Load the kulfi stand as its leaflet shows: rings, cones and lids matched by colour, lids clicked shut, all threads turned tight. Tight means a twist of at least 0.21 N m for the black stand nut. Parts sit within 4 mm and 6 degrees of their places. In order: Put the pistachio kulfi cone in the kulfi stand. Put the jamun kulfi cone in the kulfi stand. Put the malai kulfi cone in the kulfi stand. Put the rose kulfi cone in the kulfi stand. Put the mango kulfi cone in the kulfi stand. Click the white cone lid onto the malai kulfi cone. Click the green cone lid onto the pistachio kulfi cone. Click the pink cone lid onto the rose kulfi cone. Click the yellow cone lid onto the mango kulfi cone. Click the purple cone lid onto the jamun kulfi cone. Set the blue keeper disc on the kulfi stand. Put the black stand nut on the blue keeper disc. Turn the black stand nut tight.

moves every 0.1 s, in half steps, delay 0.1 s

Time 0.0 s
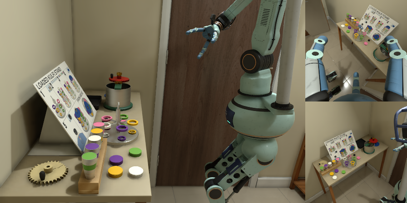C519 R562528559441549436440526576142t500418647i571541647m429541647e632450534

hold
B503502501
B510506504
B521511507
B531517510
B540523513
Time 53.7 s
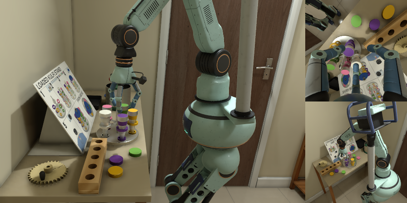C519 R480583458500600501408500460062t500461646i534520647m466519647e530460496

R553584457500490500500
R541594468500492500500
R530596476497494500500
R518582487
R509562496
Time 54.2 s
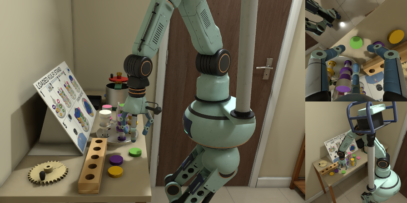C519 R490605450500600500411500454062t500461646i534520647m466519647e523468485

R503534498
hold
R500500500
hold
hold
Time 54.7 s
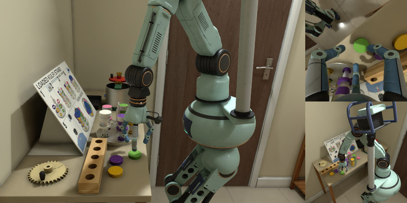C519 R491611449500600500411500454062t500461646i534520647m466519647e519472481

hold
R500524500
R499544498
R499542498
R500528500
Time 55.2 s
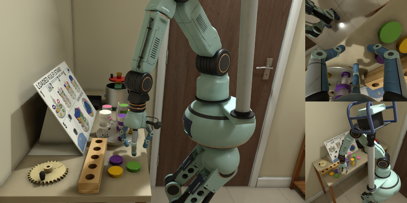C519 R491618449500600500411500454062t500461646i534520647m466519647e515477477

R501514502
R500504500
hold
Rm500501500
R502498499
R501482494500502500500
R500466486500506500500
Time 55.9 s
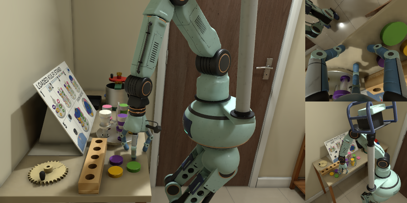C519 R491619449500600500411500454062t500461646i534520647m466519647e514478477

R501464467500516500500
R502472452500526500500
R501482443502530499500
R502492440502530499500
R502496440500528500500
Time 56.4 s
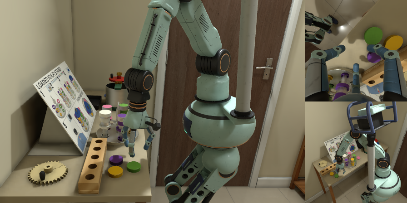C519 R491612437500600501404500473062t500461646i534520647m466520647e519476473

R502498444497528500500
R500498456497524500500
R502498469500516500500
R501500484500508500500
hold
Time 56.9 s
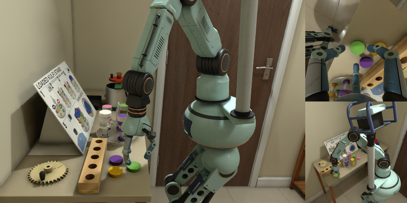C519 R491611426500600500400500493062t500461646i534520647m466520647e520479469

hold
hold
hold
R497524500
R494546499
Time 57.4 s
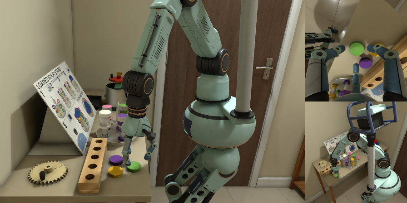C519 R491611425500600500400500494062t500461646i534520647m466520647e519480468

R496544501
R498528501
R500512500
hold
hold
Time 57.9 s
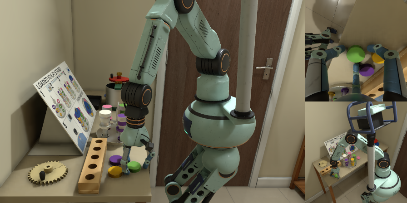C519 R490620425500600500400500493062t500461646i534520647m466520646e517484465

R500502500
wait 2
Rt500504500i495497500m508495500
hold
Rt500504500m504498500
Rt500504500i495497500m504498500
Rt500504500
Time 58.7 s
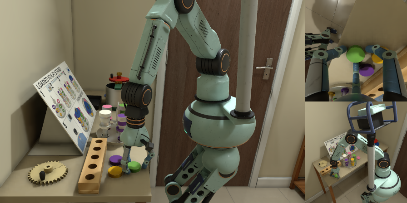C519 R490620425500600500400500493052t500465646i530517647m472516646e517484465

Rt500504500i496498500
Rt500507498i490494497m509494497
Rt500516494i479488490m521487490
Rt500521491i473485485m528484485
Rt500518493i478488489m523487489
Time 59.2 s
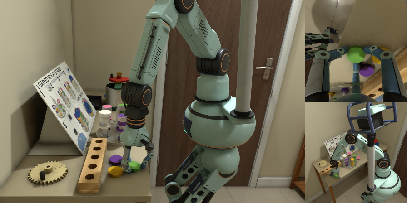C519 R490620425500600500400500493042t500470646i524514646m475514646e517485465

Rt500516494i481489491m521488490
Rt500514495i483490493m519488492
Ri484491493m518489492
R500486503t500513496m517489493
R499462506i484492494
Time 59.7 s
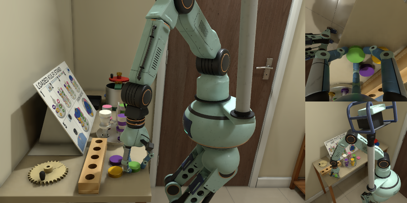C519 R490619426500600500400500493042t500470646i525514646m475515646e517484466

R495442521500502500500i485492494m516490493
R490430544500504500500
R484426563500504500500t500512496i486493495m515490494
R480428573502504499500t500511496
R481434577502506499500i487493495m514491494
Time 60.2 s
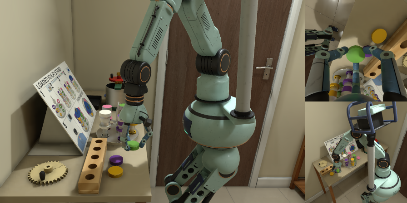C519 R488602436500600499400500496042t500470646i525514646m475515646e521473476

R480438578502506499500
R479440581502506499500
R479442584502506499500
R477446585501506502500
R478452587501508502500
